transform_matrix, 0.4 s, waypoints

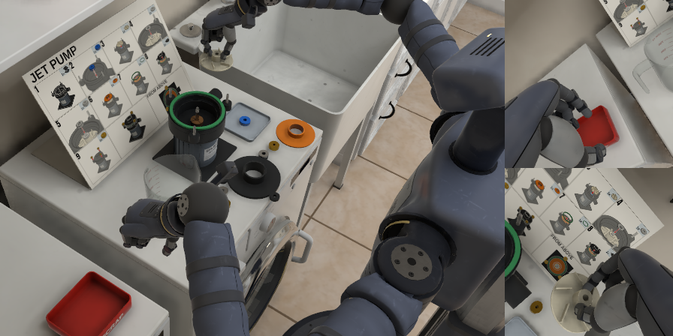R 670 -219 197, 0 0 -100, 97 26 0, 8, tips 16 31 124, 16 62 125, 7 45 63, -10 43 56, -22 42 51. L 465 320 216, 0 0 -100, -100 0 0, 25, tips 15 -19 125, 15 -75 125, 6 -43 74, -10 -40 66, -22 -39 59. Base. Camera 118 760 1059, 26 -61 -75, -87 -49 11
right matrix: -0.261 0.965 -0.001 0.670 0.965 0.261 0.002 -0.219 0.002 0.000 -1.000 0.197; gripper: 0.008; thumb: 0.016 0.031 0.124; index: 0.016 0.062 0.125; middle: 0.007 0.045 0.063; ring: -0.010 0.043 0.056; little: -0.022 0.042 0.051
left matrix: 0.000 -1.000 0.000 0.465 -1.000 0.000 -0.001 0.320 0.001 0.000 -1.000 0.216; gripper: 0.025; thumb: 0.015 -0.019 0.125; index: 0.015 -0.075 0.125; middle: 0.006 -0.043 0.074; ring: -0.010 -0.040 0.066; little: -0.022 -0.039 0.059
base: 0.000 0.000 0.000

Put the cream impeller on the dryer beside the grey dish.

right matrix: -0.260 0.966 0.001 0.685 0.966 0.260 0.000 -0.271 0.000 0.001 -1.000 0.093; gripper: 0.000; thumb: 0.018 0.052 0.117; index: 0.019 0.043 0.118; ring: -0.010 0.042 0.056; little: -0.021 0.042 0.051
left matrix: 0.001 -1.000 0.000 0.465 -1.000 -0.001 -0.001 0.320 0.001 0.000 -1.000 0.215; thumb: 0.014 -0.019 0.124; index: 0.016 -0.075 0.125; middle: 0.006 -0.043 0.075; little: -0.021 -0.039 0.060
